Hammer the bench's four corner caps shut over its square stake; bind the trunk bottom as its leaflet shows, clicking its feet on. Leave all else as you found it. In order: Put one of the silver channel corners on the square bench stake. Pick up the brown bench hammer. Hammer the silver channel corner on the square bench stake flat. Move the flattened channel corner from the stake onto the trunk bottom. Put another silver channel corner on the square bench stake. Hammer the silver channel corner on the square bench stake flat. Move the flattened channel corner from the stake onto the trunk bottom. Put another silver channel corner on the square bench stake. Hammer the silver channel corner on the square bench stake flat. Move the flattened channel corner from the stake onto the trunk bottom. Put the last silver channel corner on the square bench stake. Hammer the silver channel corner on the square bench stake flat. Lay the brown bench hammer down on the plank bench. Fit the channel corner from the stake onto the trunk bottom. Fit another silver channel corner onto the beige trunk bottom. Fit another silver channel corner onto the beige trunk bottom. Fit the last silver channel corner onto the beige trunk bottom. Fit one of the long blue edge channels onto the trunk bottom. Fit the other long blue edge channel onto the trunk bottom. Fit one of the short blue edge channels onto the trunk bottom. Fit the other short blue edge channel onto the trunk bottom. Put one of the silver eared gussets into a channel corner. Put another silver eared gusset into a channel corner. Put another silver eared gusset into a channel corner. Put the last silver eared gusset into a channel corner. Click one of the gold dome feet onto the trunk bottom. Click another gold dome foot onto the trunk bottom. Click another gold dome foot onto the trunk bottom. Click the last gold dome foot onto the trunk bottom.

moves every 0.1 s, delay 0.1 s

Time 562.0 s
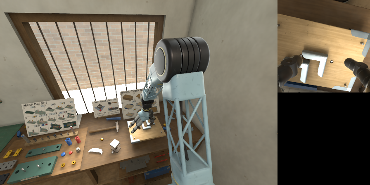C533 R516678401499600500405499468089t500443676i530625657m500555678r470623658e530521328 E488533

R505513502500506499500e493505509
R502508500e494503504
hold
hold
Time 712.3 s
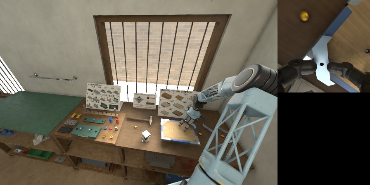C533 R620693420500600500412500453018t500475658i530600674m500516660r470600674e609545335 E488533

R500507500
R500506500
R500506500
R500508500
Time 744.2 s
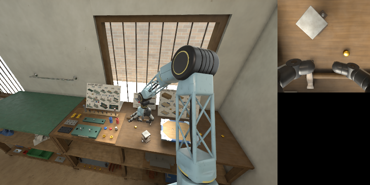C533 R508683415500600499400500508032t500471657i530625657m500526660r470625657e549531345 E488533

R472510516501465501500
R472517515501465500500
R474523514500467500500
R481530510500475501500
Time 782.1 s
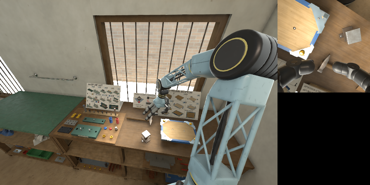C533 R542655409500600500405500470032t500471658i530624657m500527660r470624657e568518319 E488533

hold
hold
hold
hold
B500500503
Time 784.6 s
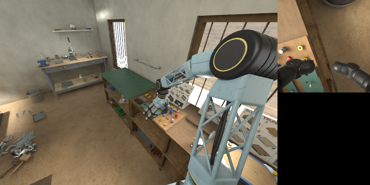C533 R542654409500600500405500469032t500471658i530624657m500527660r470624657e568518319 E488533

B500500580
B500500577
B500500573
B500500569
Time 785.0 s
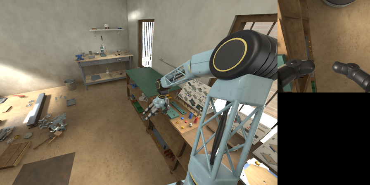C533 R542654410500600500405500469032t500471658i530624657m500527660r470624657e570518319 E488533

B500500565
B500500560
R501500500 B500500555
B500500549
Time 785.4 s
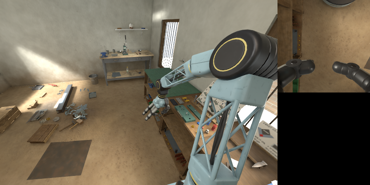C533 R542654410500600500405500469032t500471658i530624657m500527660r470624657e568518319 E488533

B500500542
B500500535
R501500500 B500500529
B500500522
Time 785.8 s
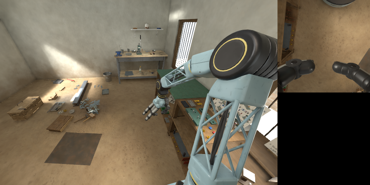C533 R542654410500600500405500469032t500471658i530624657m500527660r470624657e569518319 E488533

B500500514
R501500500500501500500 B500500506
B503500502
B509500500
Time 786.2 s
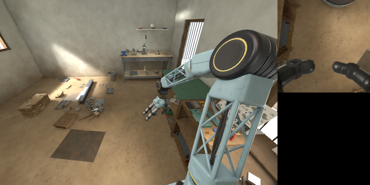C533 R542654410500600500405500470032t500471658i530624657m500527660r470624657e568518319 E488533

B517500500
B525500499
B533500499
B540500499
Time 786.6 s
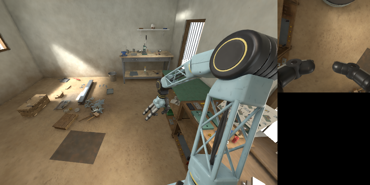C533 R542654410500600500405500470032t500471658i530624657m500527660r470624657e568518319 E488533

B547500500
R500500500 B553500500
B558500500
B563500500
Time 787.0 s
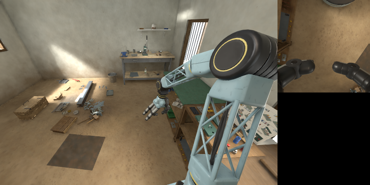C533 R542654410500600500405500470032t500471658i530624657m500527660r470624657e569518316 E488533

B568500500
B571500500
B574500500
B575500500
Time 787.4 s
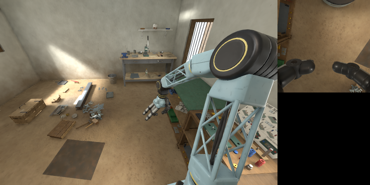C533 R542654409500600500405500470032t500471658i530624657m500527660r470624657e569518315 E488533

B576500500
B576500500
B575500500
B573500500
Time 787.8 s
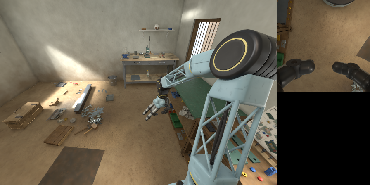C533 R542654409500600500405500470032t500471658i530624657m500527660r470624657e569518315 E488533

B570500500
B566500500
B562500500
B557500500
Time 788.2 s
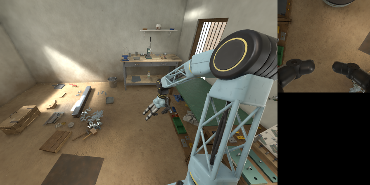C533 R542654409500600500405500470032t500471658i530624657m500527660r470624657e568518319 E488533

B551500500
B544500500
B538500500
B531500500
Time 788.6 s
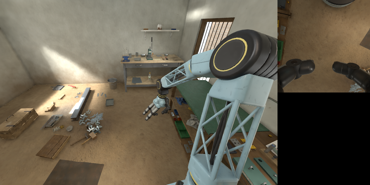C533 R542654409500600500405500470032t500471658i530624657m500527660r470624657e568518319 E488533

B523500500
B514500500
B506500500
B502500497
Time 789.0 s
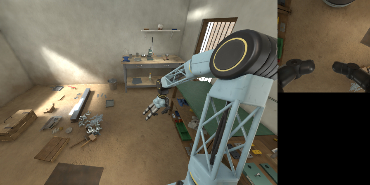C533 R542655409500600500405500470032t500471658i530624657m500527660r470624657e568518319 E488533

B502500492
B504500485
B506500478
R501500500 B508500471
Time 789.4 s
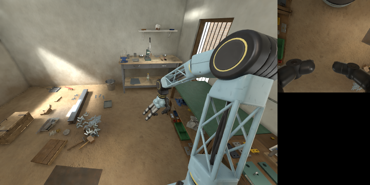C533 R542654409500600500405500470032t500471658i530624657m500527660r470624657e568518319 E488533

B510500465
B512499459
B514499453
R501500500 B516499448
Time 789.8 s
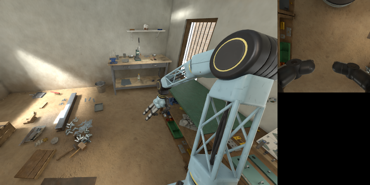C533 R543654409500600500405500470032t500471658i530624657m500527660r470624657e568518319 E488533

B517499443
B518499438
R501500500 B520499433
B521498429
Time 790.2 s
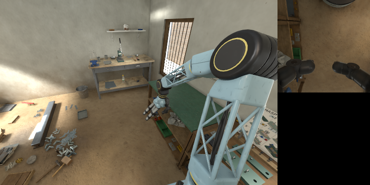C533 R543654410500600500405500470032t500471658i530624657m500527660r470624657e569518319 E488533

B522498426
B523498424
B524498422
B524498419
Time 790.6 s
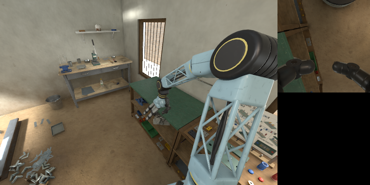C533 R543654410500600500405500470032t500471658i530624657m500527660r470624657e567518318 E488533

R501500500 B525498417
B525498416
B525498416
B525498416
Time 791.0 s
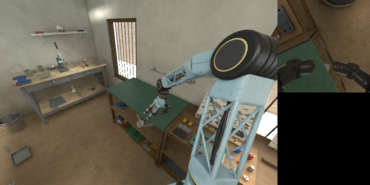C533 R543655409500600500405500470032t500471658i530624657m500527660r470624657e567518318 E488533

B525498416
B524498417
B524498419
B523498422
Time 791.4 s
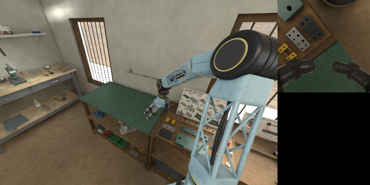C533 R543654410500600500405500470032t500471658i530624657m500527660r470624657e569518319 E488533

B523498424
B521498427
B520498432
B519498436
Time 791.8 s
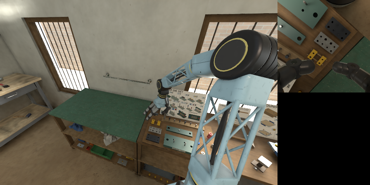C533 R543655409500600500405500470032t500471658i530624657m500527660r470624657e567518318 E488533

B518498441
R499500500 B516498446
B515498451
B513499456
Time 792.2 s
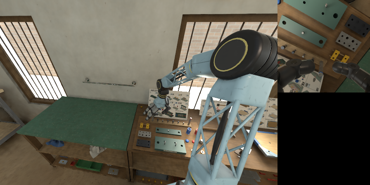C533 R543655410500600500405500470032t500471658i530624657m500527660r470624657e568518319 E488533

B511499462
B509499468
B507499474
R499500500 B505499481
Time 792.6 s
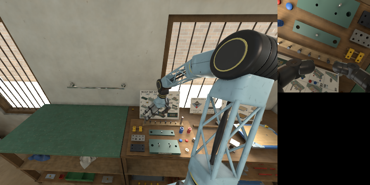C533 R543654410500600500405500470032t500471658i530624657m500527660r470624657e568518319 E488533

B504499487
hold
R499500500
hold
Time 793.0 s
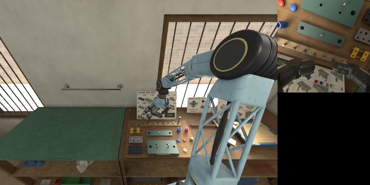C533 R542655409500600500405500470032t500471658i530624657m500527660r470624657e568518319 E488533

hold
hold
R488501503500498500500 B500500500
R475503507500496500500
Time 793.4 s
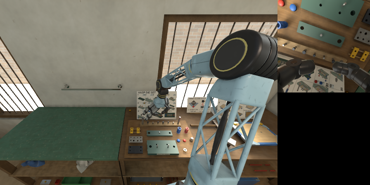C533 R542654410500600500405500470032t500471658i530624657m500527660r470624657e568518319 E488533

R461505512500494499500
R453506514500493499500
R448506515501492499500
R446507516501492500500
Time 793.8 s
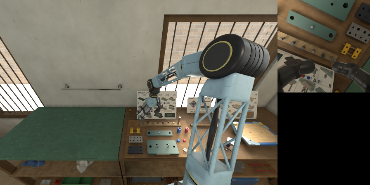C533 R523657415501600500408501460032t500471658i530624657m500527660r470624657e563522329 E488533

R446507515501492500500
R446507516501492500500
R447509517501492500500
R450512519501492500500
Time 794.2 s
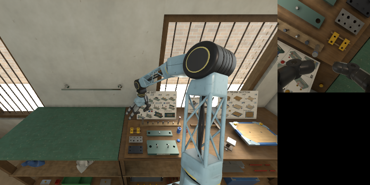C533 R503659420502600501413502451032t500471658i530624657m500527660r470624657e558527338 E488533

R457520525501493500500
R464526531501495500500
R468531535500495500500
R468531535501495500500
